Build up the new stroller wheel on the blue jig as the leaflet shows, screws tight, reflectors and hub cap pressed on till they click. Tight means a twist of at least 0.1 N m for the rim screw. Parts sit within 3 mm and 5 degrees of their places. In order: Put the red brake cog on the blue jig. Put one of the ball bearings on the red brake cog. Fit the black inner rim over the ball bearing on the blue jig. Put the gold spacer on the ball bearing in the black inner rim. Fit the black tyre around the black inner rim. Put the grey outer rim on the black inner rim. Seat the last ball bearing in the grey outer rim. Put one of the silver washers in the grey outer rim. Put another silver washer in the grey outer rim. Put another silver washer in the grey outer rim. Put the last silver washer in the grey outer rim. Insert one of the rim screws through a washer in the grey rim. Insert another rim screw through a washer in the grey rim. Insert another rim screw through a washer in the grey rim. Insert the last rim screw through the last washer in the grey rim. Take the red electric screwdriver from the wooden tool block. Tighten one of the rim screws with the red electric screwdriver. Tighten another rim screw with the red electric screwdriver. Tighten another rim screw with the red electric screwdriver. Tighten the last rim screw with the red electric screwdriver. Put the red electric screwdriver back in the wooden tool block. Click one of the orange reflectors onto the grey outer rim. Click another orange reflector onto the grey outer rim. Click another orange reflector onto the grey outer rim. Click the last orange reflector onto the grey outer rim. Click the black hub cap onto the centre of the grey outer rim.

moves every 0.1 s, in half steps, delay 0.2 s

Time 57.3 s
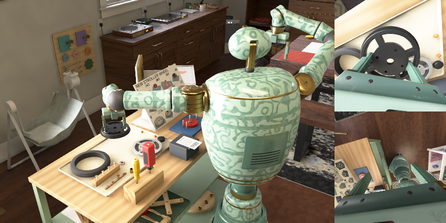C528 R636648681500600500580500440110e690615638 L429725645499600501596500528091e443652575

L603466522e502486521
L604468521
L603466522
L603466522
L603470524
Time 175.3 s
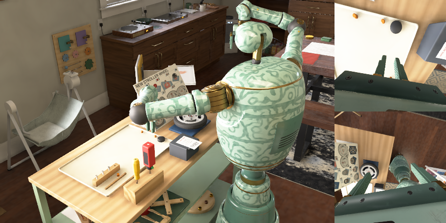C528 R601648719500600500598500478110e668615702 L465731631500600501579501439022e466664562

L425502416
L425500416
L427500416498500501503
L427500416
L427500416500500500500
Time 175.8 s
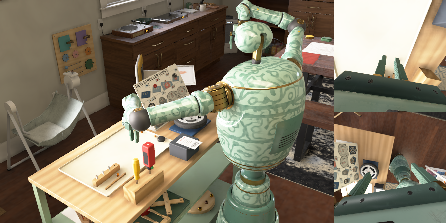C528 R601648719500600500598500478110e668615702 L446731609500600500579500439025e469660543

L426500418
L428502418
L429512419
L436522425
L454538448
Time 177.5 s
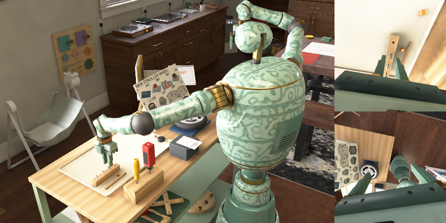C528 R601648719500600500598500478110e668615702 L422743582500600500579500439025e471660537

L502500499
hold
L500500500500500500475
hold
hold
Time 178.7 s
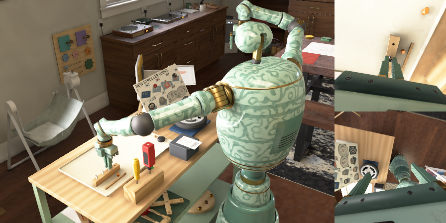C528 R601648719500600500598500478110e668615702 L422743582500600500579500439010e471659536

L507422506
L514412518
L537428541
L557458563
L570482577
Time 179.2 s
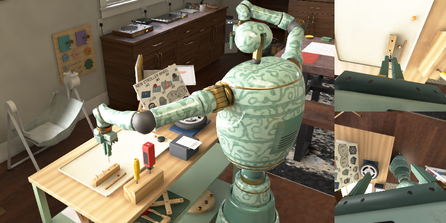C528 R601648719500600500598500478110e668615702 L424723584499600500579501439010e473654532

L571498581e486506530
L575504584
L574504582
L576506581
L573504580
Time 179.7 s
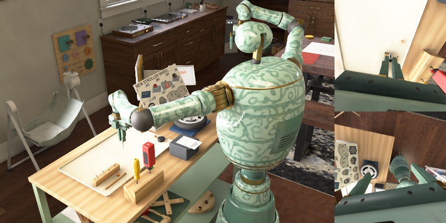C528 R601648719500600500598500478110e668615702 L445720607499600499579500439010e469656540

L574504582502500499500
L574504582
L574504582e489508572
L573504580e492508579
L573504580
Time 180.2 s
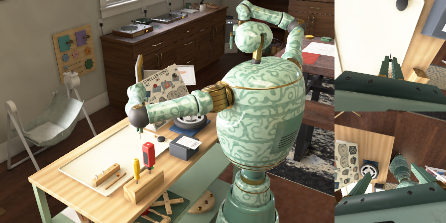C528 R601648719500600500598500478110e668615702 L462722627500600500579500439010e466660557

L576504581
L573504580
L573504580
L573504580
L573504580
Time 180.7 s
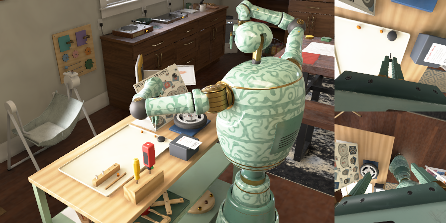C528 R601648719500600500598500478110e668615702 L481723649500600499579500439010e467663581

L572504578
L573502580
L573502580503500501500
L573504580
L573504580
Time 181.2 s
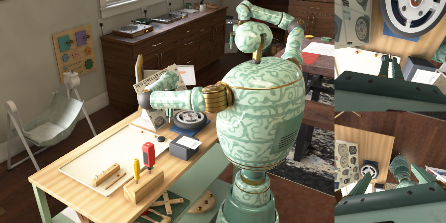C528 R601648719500600500598500478110e668615702 L501724671500600499579499439010e476665606

L571504576
L560502564
L544502549
L522500526
L506500508
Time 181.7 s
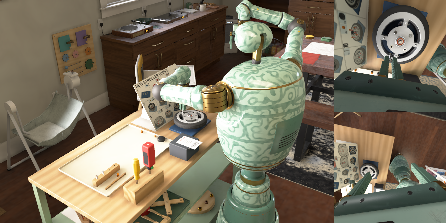C528 R601648719500600500598500478110e668615702 L519725691500600500579500439010e492666624

hold
hold
hold
hold
hold
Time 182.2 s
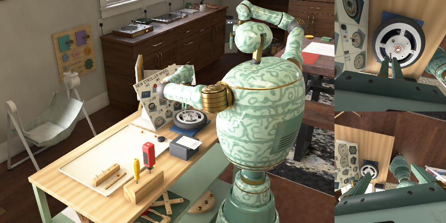C528 R601648719500600500598500478110e668615702 L520725692500600500579500439010e493666625

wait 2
L499500498
L498504494
L495508493
L495508493
L498508494
L498510496
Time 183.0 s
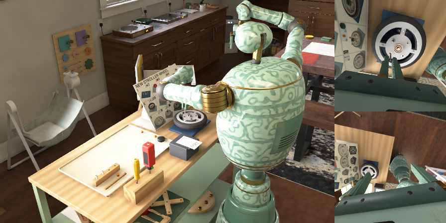C528 R601648719500600500598500478110e668615702 L519727691500600500579500439010e492667624

L499510498
L499510498
L499510498
L500510500
L502510499
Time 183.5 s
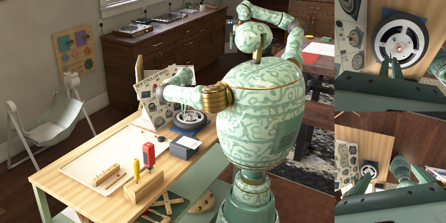C528 R601648719500600500598500478110e668615702 L519730691500600500579500439010e492668624

L502510499
L500510500
L500510500
L500510500
L502510499
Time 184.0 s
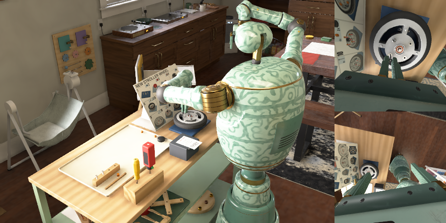C528 R601648719500600500598500478110e668615702 L519733691500600500579500439010e492670624

L501510497
L499510498
L500510500
L502510499
L502510499
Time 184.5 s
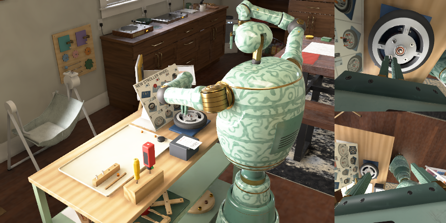C528 R601648719500600500598500478110e668615702 L519736691500600500579500439010e493672624

L499510498
L499512498
L499512498
L500508500
L500498500
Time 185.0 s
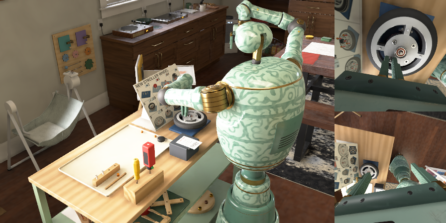C528 R601648719500600500598500478110e668615702 L519739691500600500579500439010e494674624

hold
hold
hold
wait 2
L502500499500500500510
L500500500500500500506
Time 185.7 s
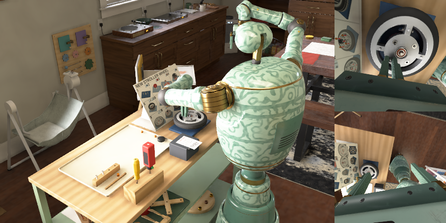C528 R601648719500600500598500478110e668615702 L519739691500600500579500439010e494674624

hold
L502498499
hold
L498478494
L492450491
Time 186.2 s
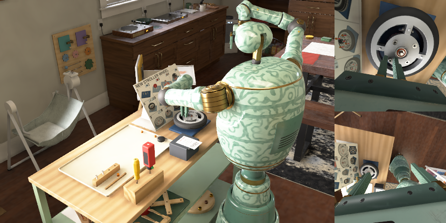C528 R601648719500600500598500478110e668615702 L519739691500600500579500439016e494674624

L471448467
L446468440
L430488421
L425498416497500499503
L425500415
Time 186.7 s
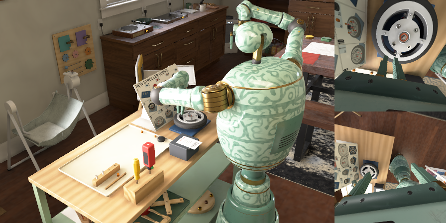C528 R601648719500600500598500478110e668615702 L509730680500600501579501439016e482669613

L427500416
L425502415
L425504415
L425502415
L427500416
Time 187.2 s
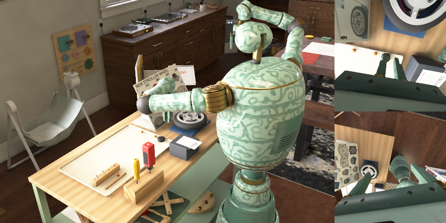C528 R601648719500600500598500478110e668615702 L488731655500600500579500439019e469668588

L428500418
L428502418498500501503
L425502416
L427500416
L428500418
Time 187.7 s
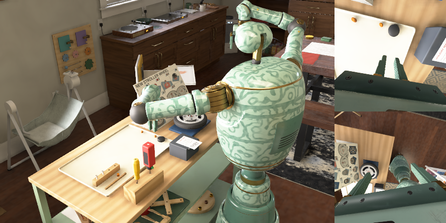C528 R601648719500600500598500478110e668615702 L470731635500600500579500439022e466665564

L428500418
L428500418
L428500418500500500503
L426500418
L425502416
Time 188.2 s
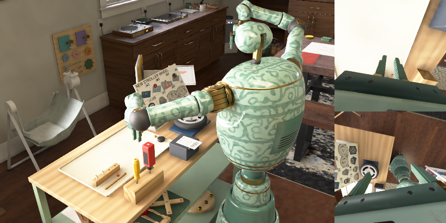C528 R601648719500600500598500478110e668615702 L451731613500600500579500439025e468660544

L427500416
L428500418
L429500419
L428500418
L429508419
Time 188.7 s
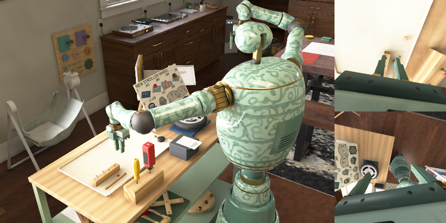C528 R601648719500600500598500478110e668615702 L431732591500600500579500439025e472656534

L432520422
L449534441
L471544467498500501500
L488536488
hold
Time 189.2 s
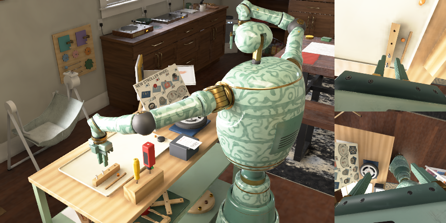C528 R601648719500600500598500478110e668615702 L416738574500600500579500439025e472658534

L500502500
hold
hold
hold
hold
hold
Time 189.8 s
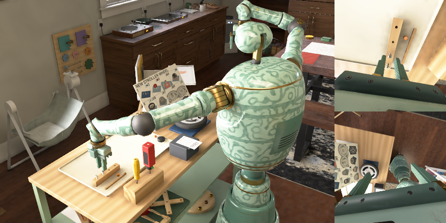C528 R601648719500600500598500478110e668615702 L416740573500600500579500439025e472659535

L500518500
L500534500
L500528500
hold
hold
L502498499500500500475
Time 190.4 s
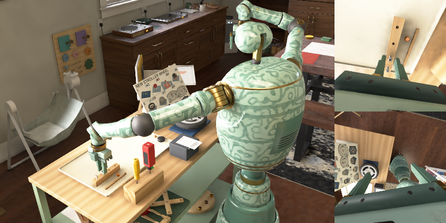C528 R601648719500600500598500478110e668615702 L416746574500600500579500439025e471661537

hold
hold
hold
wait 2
L500478500
L500456500
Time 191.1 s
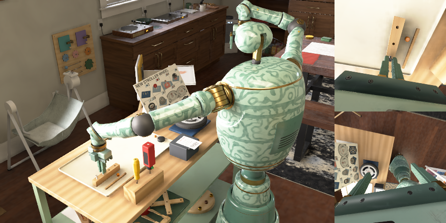C528 R601648719500600500598500478110e668615702 L416745573500600500579500439010e471661537

L500442500
L503438501
L508424508
L518414516
L540428537
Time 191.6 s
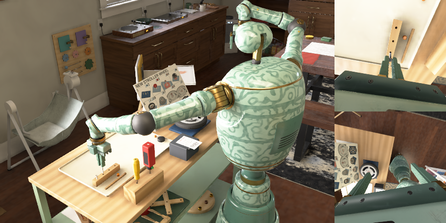C528 R601648719500600500598500478110e668615702 L416730574499600500579500439010e473656532

L562456559
L574482571501500497500
L578498576
L580506575
L580506575
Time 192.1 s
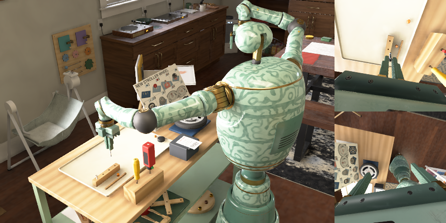C528 R601648719500600500598500478110e668615702 L430719587499600500579500439010e473654531

L580504577e485510532
L580504577e484510539
L580504577500500500500e483514546
L580506575
L578504576
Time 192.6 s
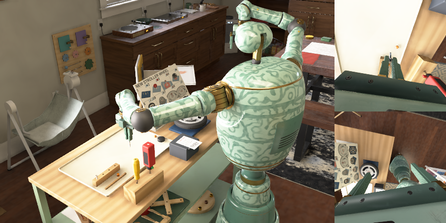C528 R601648719500600500598500478110e668615702 L453721610500600500579500439010e470657540

L580504575
L580504575502500499500
L580504575
L580504577
L580504575
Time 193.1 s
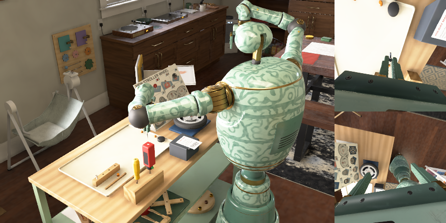C528 R601648719500600500598500478110e668615702 L471722628500600500580500439010e466662558

L579504573
L580502575
L580502575
L578502576
L580504575
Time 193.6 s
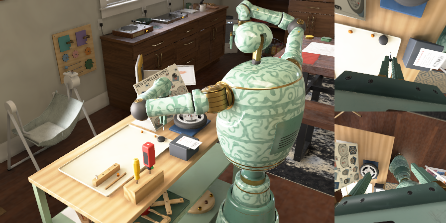C528 R601648719500600500598500478110e668615702 L493723648500600500580500439010e468666583

L580504575
L579502573
L580502575
L580504575
L575504570
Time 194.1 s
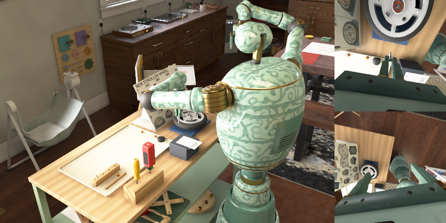C528 R601648719500600500598500478110e668615702 L516724671500600499579499439010e479667609

L563502560503500501500
L547500545
L523500523
L508500508
hold
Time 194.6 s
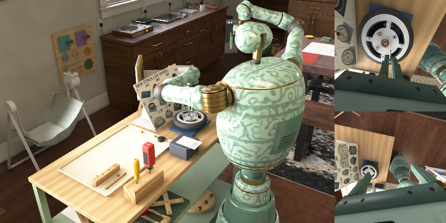C528 R601648719500600500598500478110e668615702 L530725685500600500580500439010e491667624

L499498498
hold
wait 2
L497498499
hold
hold
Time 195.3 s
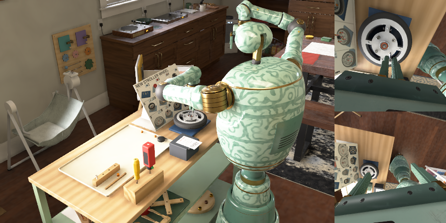C528 R601648719500600500598500478110e668615702 L530725685500600500580500439010e491667624

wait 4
L501502497
L498506494
L497508493
L498508494
L498510494
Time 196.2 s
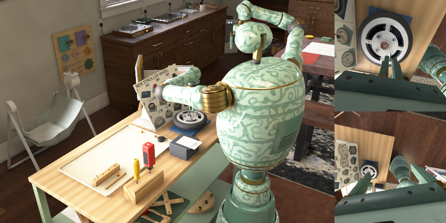C528 R601648719500600500598500478110e668615702 L529726684500600500580500439010e491668623

L498510496
L498510496
L499510498
L499512498
L502510499
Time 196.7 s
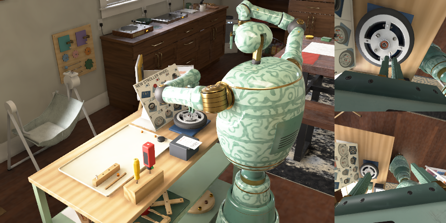C528 R601648719500600500598500478110e668615702 L529729684500600500580500439010e490670622

L500510500
L500510500
L500512500
L502512499
L502510499
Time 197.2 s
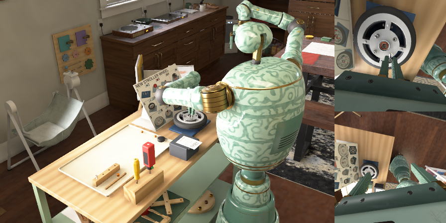C528 R601648719500600500598500478110e668615702 L529733684500600500580500439010e491672622

L499510498
L499510498
L499510498
L502510499
L502512499
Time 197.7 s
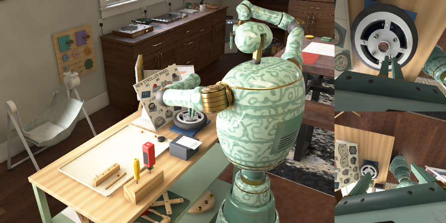C528 R601648719500600500598500478110e668615702 L529735684500600500580500439010e491673622

L500512500
L500510500
L500510500
L499510498
L499508498
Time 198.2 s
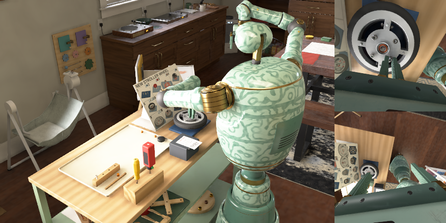C528 R601648719500600500598500478110e668615702 L529739684500600500580500439010e492675622

L502498499
hold
hold
hold
hold
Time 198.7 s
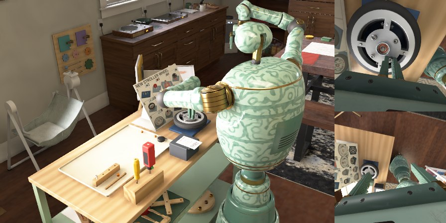C528 R601648719500600500598500478110e668615702 L529739684500600500580500439010e492675621

hold
L500498500
L499498498500500500510
L499498498500500500506
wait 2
L497494499
L493470494
L485448485
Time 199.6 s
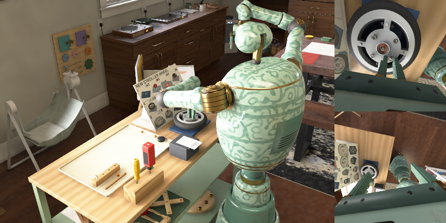C528 R601648719500600500598500478110e668615702 L529739683500600500580500439016e492675621

L461456460
L436478436
L424494424
L421500421499500498503
L422502422
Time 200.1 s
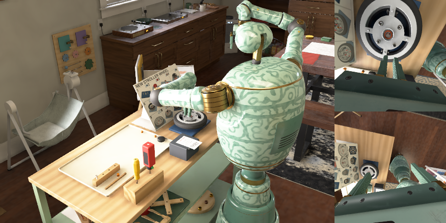C528 R601648719500600500598500478110e668615702 L516730672500600501580501439016e479670609

L422502422
L422500422
L421500421
L421502421
L422502422
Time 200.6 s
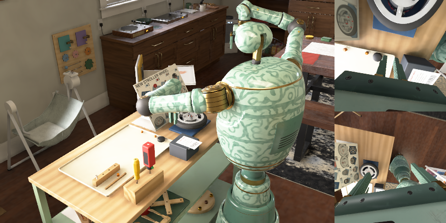C528 R601648719500600500598500478110e668615702 L496730651500600501579500439019e468668583

L422500422
L422502422498500501503
L423500422
L423500422
L422500422
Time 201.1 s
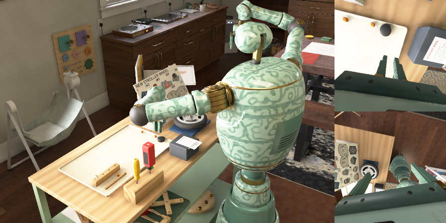C528 R601648719500600500598500478110e668615702 L477731632500600501579500439019e466665558

L422502422
L422500424
L423500422
L423500422
L424500424
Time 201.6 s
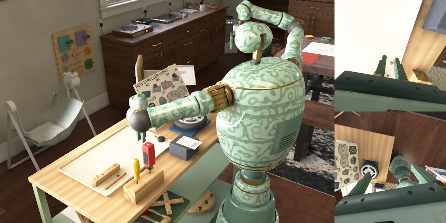C528 R601648719500600500598500478110e668615702 L456731611500600501579500439022e470659540

L422500422498500501503
L422500422
L422500422500500500500
L422500424
L423500422
